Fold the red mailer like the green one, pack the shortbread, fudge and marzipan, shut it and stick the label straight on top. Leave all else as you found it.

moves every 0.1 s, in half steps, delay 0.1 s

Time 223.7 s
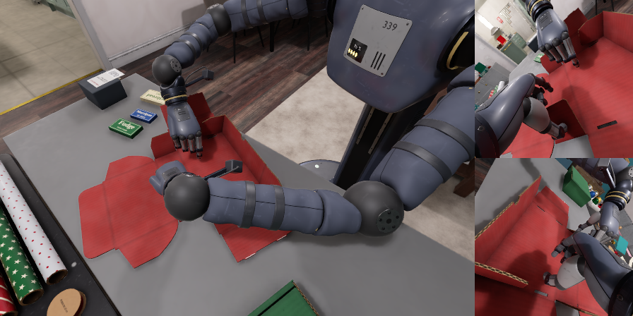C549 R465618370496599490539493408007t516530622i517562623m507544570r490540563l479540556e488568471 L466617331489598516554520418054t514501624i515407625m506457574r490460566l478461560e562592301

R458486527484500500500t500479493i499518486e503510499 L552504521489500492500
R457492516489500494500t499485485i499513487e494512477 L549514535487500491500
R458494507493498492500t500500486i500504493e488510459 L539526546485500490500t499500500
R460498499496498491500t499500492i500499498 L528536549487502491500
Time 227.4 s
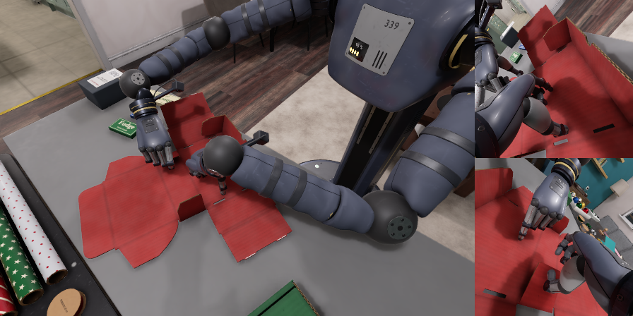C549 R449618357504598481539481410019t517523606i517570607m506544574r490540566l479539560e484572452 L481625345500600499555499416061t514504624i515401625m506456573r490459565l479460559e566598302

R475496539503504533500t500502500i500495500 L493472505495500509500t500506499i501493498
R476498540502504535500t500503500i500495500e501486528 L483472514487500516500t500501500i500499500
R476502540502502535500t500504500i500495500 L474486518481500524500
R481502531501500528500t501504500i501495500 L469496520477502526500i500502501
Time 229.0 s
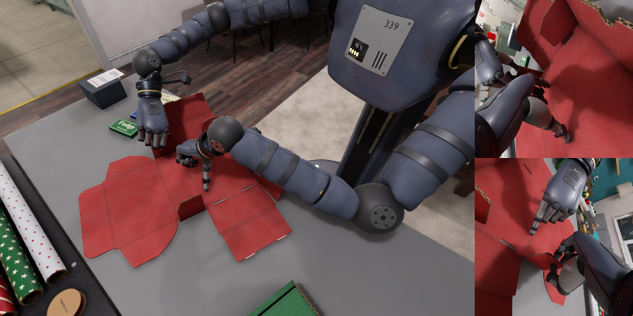C549 R440617368470594483541497409000t518535606i520550605m506545571r490540562l479539557e486568465 L468626351472594479554498416073t515513623i513393623m506456574r490460566l479461559e563599307

Rm500500497r500500497l500500498
Rt502517490m500500497r500500497l500500498 Li506504502
Rm500500497l500500498
R501502503 Li506504502
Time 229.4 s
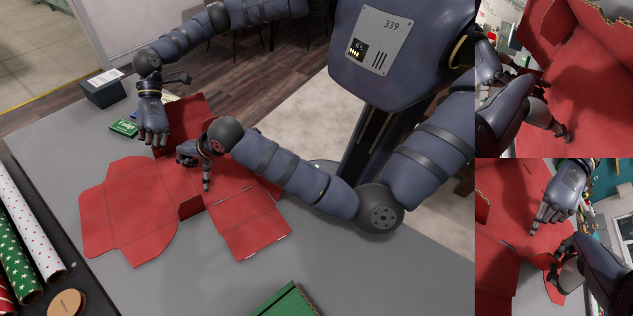C549 R440617368470594483541497409000t517536606i520550606m507545568r491540559l479540554e486568465 L468626351472594479555498416073t515513623i513393623m506456574r490460566l479461559e563599307

R508498506m500500497r500501498l500501498
R518492512
R525490516 Li506505502
R529490518i503486490m500500498r499501499l500501499
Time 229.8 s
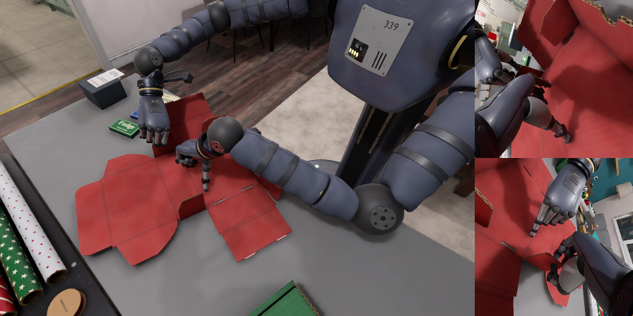C549 R442615369470594483541497409000t517536606i519550607m507545564r491541557l479541552e487567469 L468625351472594479555498416072t515513623i514393623m506456574r490460566l479461559e563599307

R535494519
R539496521
R541502522i504485488r500502500 Li506506502
R541510522 Li505507502
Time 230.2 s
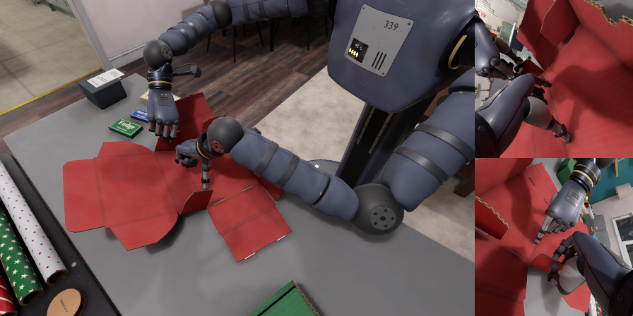C549 R449613373469594483541497409000t516537606i519550608m507545563r490541556l478542551e489566475 L468625351471594480555498416072t515513623i515393623m506456574r490460566l479461559e563599307

R541516522 Li505509503
R537522520 Li505510503
R533526518e503504504 Li505512504
R527530517 L505518498i505514504
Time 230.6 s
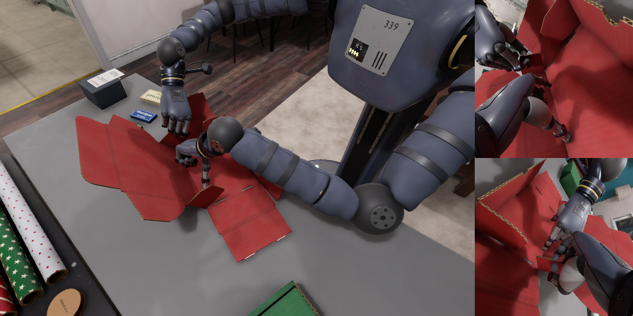C549 R456615377469594482541496409000t516537606i519550608m507545563r490543556l478542551e492566481 L468625351471594479555498416072t515513623i515394623m506456574r490460566l479461559e563599307

R520528513t504515491r500500499 L510498498i505515504
R516528509 L517476498i505514504
R512526507 L529452493
R511524508 L540434489498498499500i498495499
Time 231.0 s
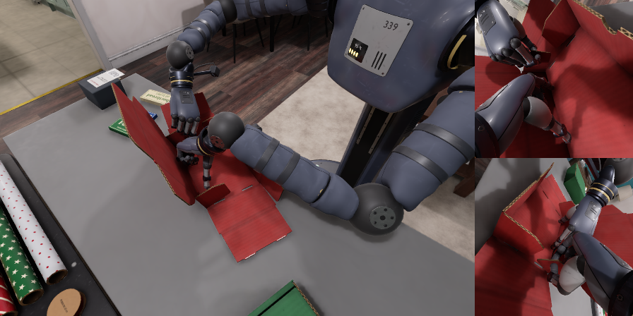C549 R460618379470594482541496409000t517536606i519550607m507545563r490543556l478542551e493566483 L470621351473594478555496416065t515512623i520407627m506456574r490460566l479461559e563597305

R510524507 L545434488504490497500i496488497
R507524504 L546444491508482498500i496488497
R504522502 L540458497511478497500
R501522503 L533472497511476497500
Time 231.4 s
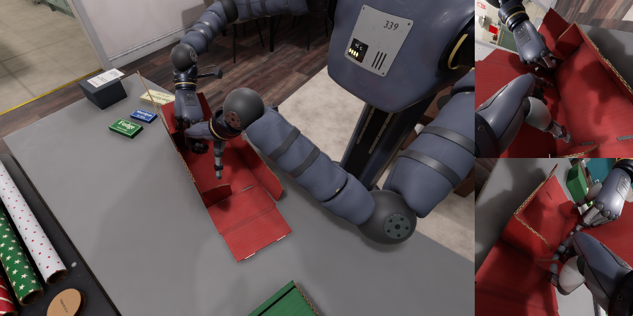C549 R462620380470594482541496409000t517536606i519550607m507545562r490543556l478542551e494567484 L480608349476595479563499422071t515512623i516395624m506456574r490460566l479461559e566596301

R499520502 L522480498508478498500
L516490500507478499500
L516494500509476500500
L517496498509474500500
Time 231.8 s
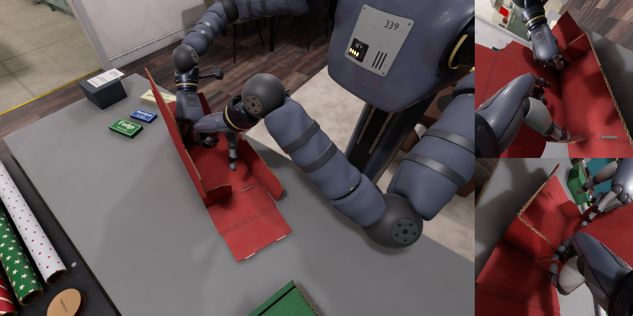C549 R462621380469593482541496409000t517536606i519550607m507546561r490543556l478542551e494567484 L485603348480596482575503434071t515512623i516395624m506456574r490460566l479461559e568599301

L517496498508470502500
L516498500508466502500
L516500500511462501500
L517502498512458502500
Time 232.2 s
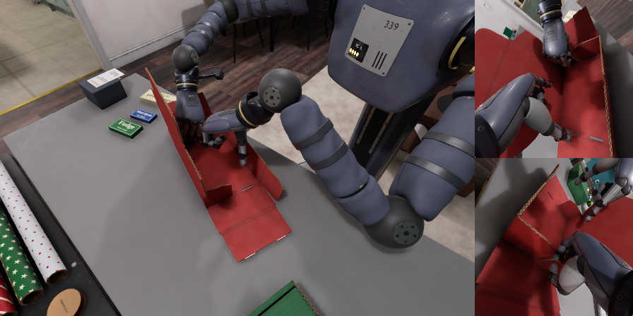C549 R462621380469593482541496409000t517536606i519550607m507546561r490543556l478542551e494567484 L489602348483597485589509455071t515512623i516395624m506456574r490460566l479461559e571602303

L517502498512452504500e506506506
L519504499513450505500e504502502
L517506498513450505500e501506507
L516510500512450504500e494500506
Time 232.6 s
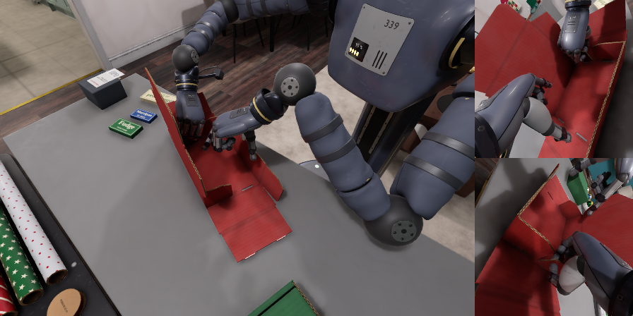C549 R462621380469593482541496409000t517536606i519550607m507546561r490543556l478542551e494567484 L494602347484598489598515491071t515512623i516395624m506456574r490460566l479461559e572605305

Rt503515493i504486488 L513508500510456503500e491492500
L512506499510462503500e488488496
L513506498510462503500e488488498
L513506498510462503500e486486497
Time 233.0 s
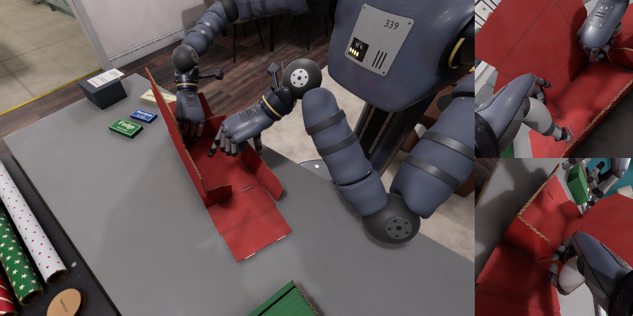C549 R462621380469593482541496409000t517536606i520550607m507546561r490543556l478542551e494566484 L497603347484598492595517525071t515512623i516395624m506456574r490460566l479461559e571604305

L512506499510464503500e486494506
L510508498508466502500e491504518
L507506499506474501500
L506506501504482500500
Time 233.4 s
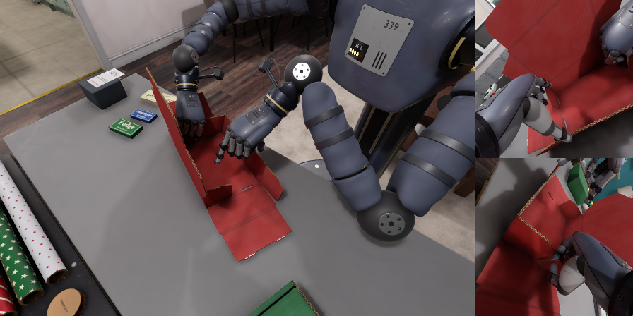C549 R462621380469593482541496409000t517536606i520550607m507546561r490543556l478542551e494566484 L500603347483598494584517551071t515512623i516395624m506456574r490460566l479461559e569604308

L504506500504484500500e493498505
L499500511504490502500e472448460
L502502505504486502500e450378412
L508508493506474501500e446348410
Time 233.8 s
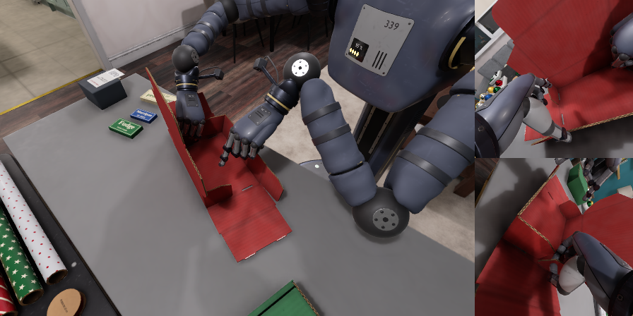C549 R462621380469593482541496409000t517536606i520550607m507546561r490543556l478542551e494566484 L500603348482598496579517560071t515512623i516395624m506456574r490460566l479461559e563592300

L514508491509466500500e452356442
L514506496511462501500e460378474
L511504497511464501500e471408491
L507504499507478499500e485450499
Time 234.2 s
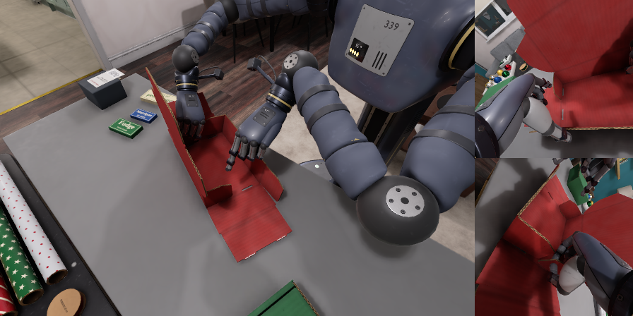C549 R462621380469593482541496409000t517536606i520550607m507546561r490543556l478542551e494566484 L503604347481598497560514579071t515512623i516395624m506456574r490460566l479461559e553566293

L503504499
hold
hold
hold
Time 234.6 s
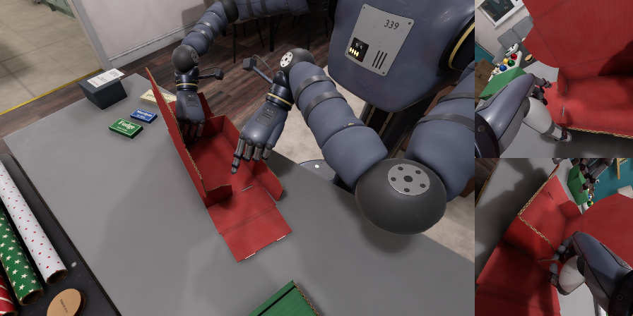C549 R462621380469593482541496409000t517536606i520550607m507546561r490543556l478542551e494567484 L504605346482598498555512582071t515512623i516395624m506456574r490460566l479461559e553564293

hold
L499502502
hold
L499504502
Ri504485487 L499504502
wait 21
Lm500500504r500500501
Li502500500m499497520r499501513l501501504
Li504500500m498477542r498490539l501499526
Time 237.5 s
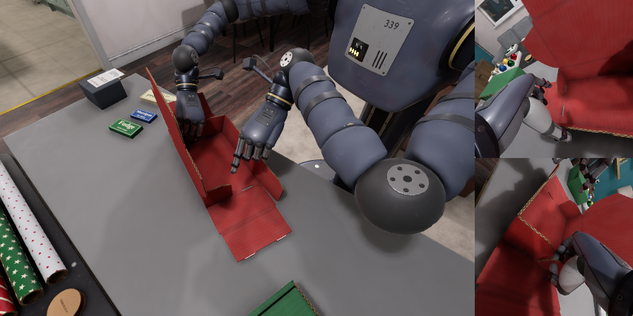C549 R462621380469593482541496409000t517536606i520550607m507546561r490543556l478542551e494567484 L504605347482598498555512582071t515512623i516395624m506457577r490460567l479461560e553564293

Li505499500m498445544r495455553l497476546
Lm499448528r498435539l491443539
Lm500465508r500452516l492438516
Lm500483500r501477500l497462498
